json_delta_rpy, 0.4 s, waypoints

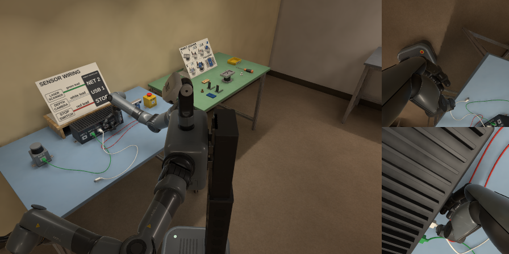R 618 -498 64, 62 64 -46, -39 -26 -89, 22, tips 17 27 123, 25 66 125, 6 66 125, -13 41 66. L 539 306 223, 25 -93 -25, 27 -18 95, 26, tips 17 -25 123, 25 -68 125, 6 -68 125, -13 -40 66. Base. Camera -9 844 1091, 4 -80 -60, -100 -5 0

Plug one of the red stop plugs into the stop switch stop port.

{"right": {"position": {"x": -38.8, "y": 14.2, "z": 59.8}, "rotation": {"roll": 1.0, "pitch": -0.5, "yaw": -0.1}, "thumb": {"thumb_x": -0.1, "thumb_y": 0.2, "thumb_z": 0.0}, "index": {"index_x": 0.1, "index_y": -0.2, "index_z": 0.0}, "middle": {"middle_x": 0.0, "middle_y": -0.1, "middle_z": 0.0}, "ring": {"ring_x": -0.1, "ring_y": 0.0, "ring_z": 0.1}}, "left": {"position": {"x": 0.0, "y": -0.3, "z": 0.2}, "thumb": {"thumb_x": 0.1, "thumb_y": 0.1, "thumb_z": 0.0}, "index": {"index_x": -0.2, "index_y": -0.1, "index_z": 0.0}, "middle": {"middle_x": 0.0, "middle_y": -0.6, "middle_z": 0.0}, "ring": {"ring_x": -0.3, "ring_y": 0.1, "ring_z": -0.3}}, "base": {"forward": 0.1, "left": 0.0, "turn_left": 0.0}}
